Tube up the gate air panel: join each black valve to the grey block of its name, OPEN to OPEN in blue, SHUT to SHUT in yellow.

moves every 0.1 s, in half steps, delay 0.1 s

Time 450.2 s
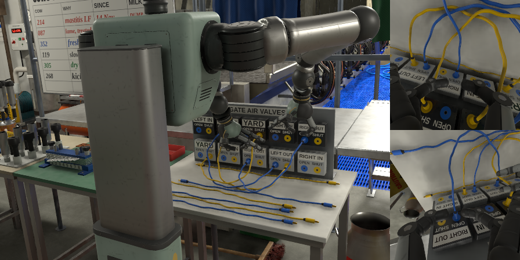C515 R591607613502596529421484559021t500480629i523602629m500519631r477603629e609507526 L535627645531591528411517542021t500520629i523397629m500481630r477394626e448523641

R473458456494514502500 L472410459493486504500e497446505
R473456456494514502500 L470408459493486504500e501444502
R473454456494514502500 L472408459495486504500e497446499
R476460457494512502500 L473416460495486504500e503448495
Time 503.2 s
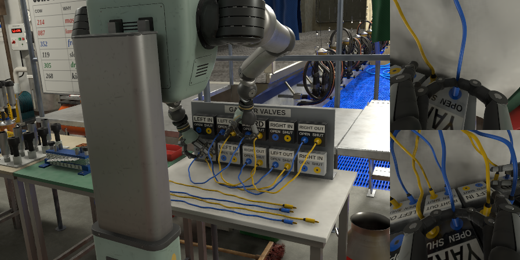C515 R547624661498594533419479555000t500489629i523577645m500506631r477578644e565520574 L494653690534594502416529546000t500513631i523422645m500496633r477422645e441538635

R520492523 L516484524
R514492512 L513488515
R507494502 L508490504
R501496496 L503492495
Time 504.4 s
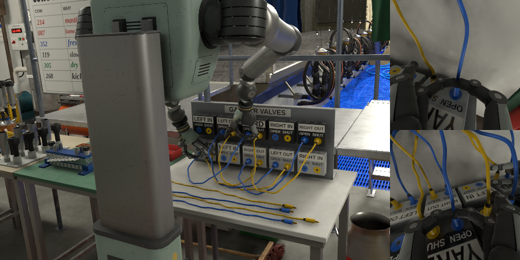C515 R546624660499594534420479556000t500490629i523578645m500506631r477579644e569519573 L494653690534594504416529546000t500513631i523422645m500496633r477421645e433535638

Rt500491501i500519489m500511499r500520488 Lt500505498i500483490m500487497r500477485
R496494487t500489501i500515490m500514499r500514491 L498490486t500507499i500487491m500484497r500482488
R493492485t500490500i500513490m500514500r500514489 L496488487t500508499i500488490m500483499r500487490
R498488488t500494500m500507501r500507494 L493488492i500491493m500492501
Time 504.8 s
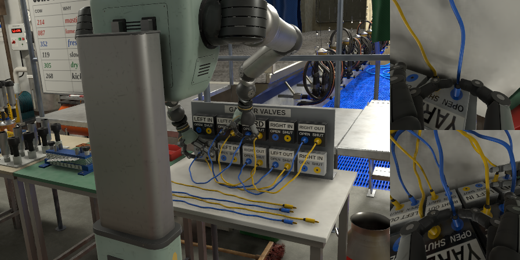C515 R546623659499594534420479556018t500481629i523597634m500517630r477597633e570519572 L493652688535594504416529547018t500519629i523404634m500483630r477399631e431533638

R498486486t500498499m500502500 L491486490t500502500i500494495m500498501
R495480478500502500500m500499500 L487476485500498500500i500497498e478474509
R483464461498506501500t500501500 L480452477500494500500
R476446445496510501500 L473428467501490502500t500499500m500501500
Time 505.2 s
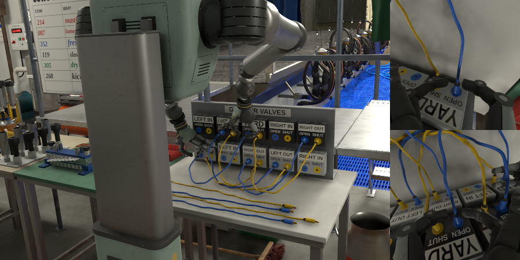C515 R544618654500594534421479558022t500479628i523602629m500519630r477602629e574515570 L490646686534594505415528545022t500521629i523397629m500481631r477399631e424527641

R470438432494514500500 L470412459503484501500
R469438428492518501500e518464492 L472408459501482504500
R469438430492520502500e513464494 L475406460501482504500e439442500
R470442432492520502500 L477408461501482504500e446444496
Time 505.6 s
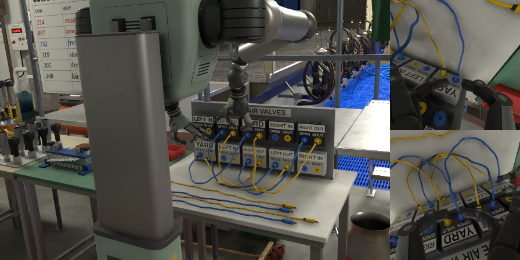C515 R537605640503595530429481568021t500480629i523602629m500519630r477602629e580507567 L483627678531594511410526534021t500520629i523397629m500481631r477399631e406513642

R473446435492520502500 L478414463499482504500e451452492
R475450441492518501500 L479422467499484503500e464462493
R479460454494512500500 L483440474501488502500
R483470466494508502500e495476506 L490454480501490502500
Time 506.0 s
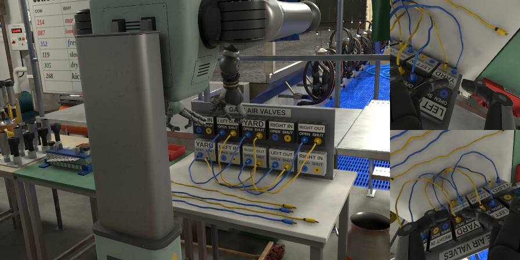C515 R531594628506597525438484577021t500480629i523602629m500519630r477602629e581502566 L478611671528595516406524523021t500520629i523397629m500481631r477399631e396504640

R494486481496506501500e495482504 L494476489
Re495490504
R501500497 L501500497
hold
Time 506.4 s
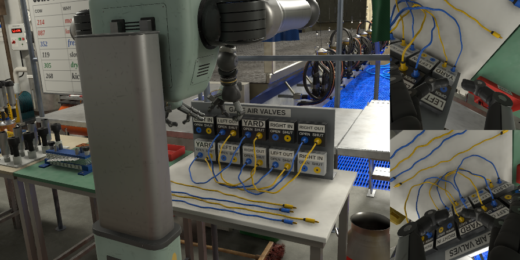C515 R530593626506597523441485579021t500480629i523602629m500519630r477602629e581499567 L478608670527595516405523521021t500520629i523397629m500481631r477399631e395503639

L501498496
hold
R498498494 L500498494
L500498494
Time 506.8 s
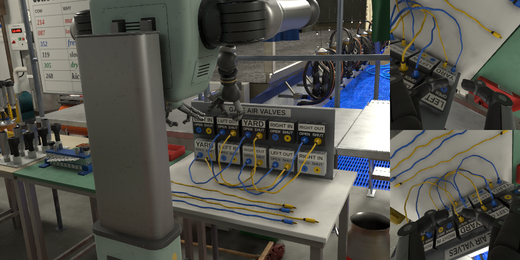C515 R530593625506597523441485579021t500480629i523602629m500519630r477602629e581499567 L478608670527595516405523521021t500520629i523397629m500481631r477399631e395503639

R501498496
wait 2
R501500497 L501500496
R501508496 L501508496
R501522496e500526500 L501520497e508522504
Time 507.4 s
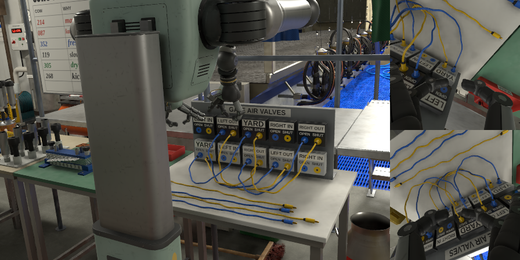C515 R530593625506597523441485579021t500480629i523602629m500519630r477602629e581499567 L478608670527595516405523521021t500520629i523397629m500481631r477399631e395504639

R501538497e500544500 L501536497e507540502
R501550497e500552500 L501548497e505548503
R499552498e498552501 L499550498e507550502
R499544496e498548501 L499544498e505548503
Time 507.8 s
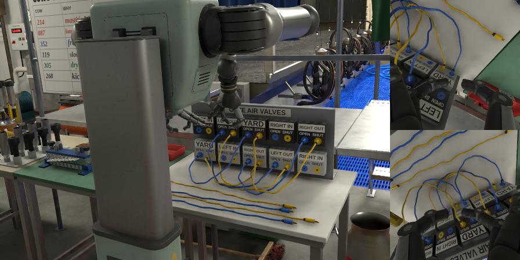C515 R530602625506597523441485579021t500480629i523602629m500519630r477602629e581510567 L478618670527595516405523521021t500520629i523397629m500481631r477399631e395513639

R501542496e500546500 L501542497e505546503
R501540497e500544500 L501540497e505546503
R501538497e500544500 L501536496e503544501
R501526497e500534500 L501526497e503536501
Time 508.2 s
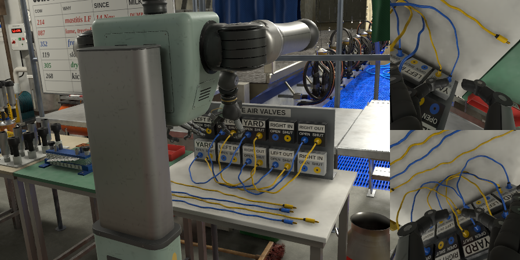C515 R530612625506597523441485579021t500480629i523602629m500519630r477602629e581519567 L478628670527595516405523521021t500520629i523397629m500481631r477399631e395523639

R501510496 Le503516501
hold
hold
hold
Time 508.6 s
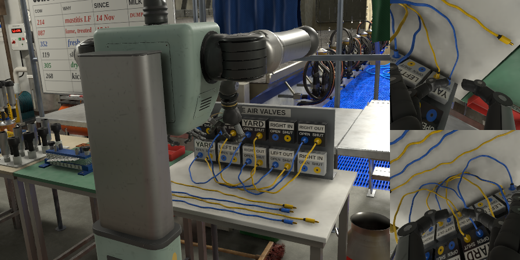C515 R530614625506597523441485579021t500480629i523602629m500519630r477602629e581521567 L478630670527595516405523521021t500520629i523397629m500481631r477399631e395525639

hold
R506504486498506501500 L494500495501492502500
R513506469494514502500e508494493 L489500491501484504500e501502502
R520508452492522502500e512486490 L482500485501478504500
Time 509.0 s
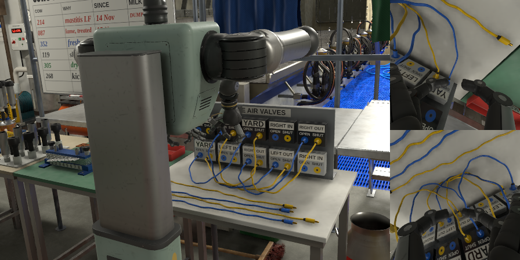C515 R531615623506597522443486581021t500480629i523602629m500519630r477602629e582521566 L477630670525595517404522517021t500520629i523397629m500481631r477399631e395525639

R527510439490528503500e518486484 L478500484502472506500
R529514432489532504500e516482484 L475502481502468506500
R530516430487534504500e519490481 L475502481504468505500
R532514429487536504500 L474502483504466507500
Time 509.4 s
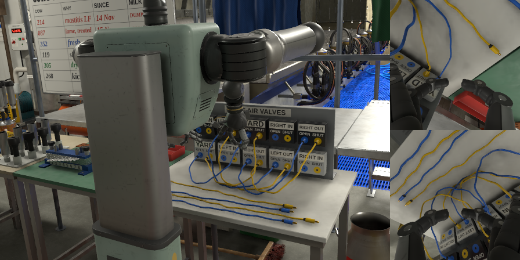C515 R536618610508599513463491592021t500480629i523602629m500519630r477602629e586517562 L472631667517596524402519497021t500520629i523397629m500481631r477399631e394525639

R532516429487536504500 L473504481502466508500
R532514429486534502500e529504472 L475504481502466508500
R530516430486534502500e522488476 L474504483502466508500
R530516430487534504500e526494469 L474506483502466506500
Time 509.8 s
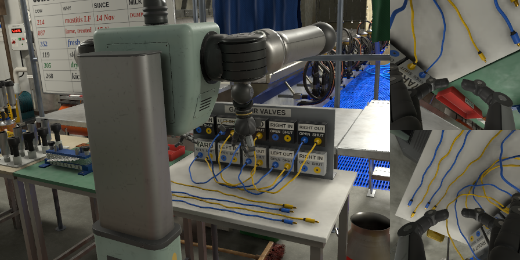C515 R543622595507600501488499599021t500480629i523602629m500519630r477602629e592517556 L465632663506596529405514472021t500520629i523397629m500481631r477399631e397526640

R531518431487534504500e530510463 L474508483502466506500
R529520434487534504500 L476508485502464508500
R530522436487534504500 L477510486502464508500
R529526438486534502500 L479516488502466508500
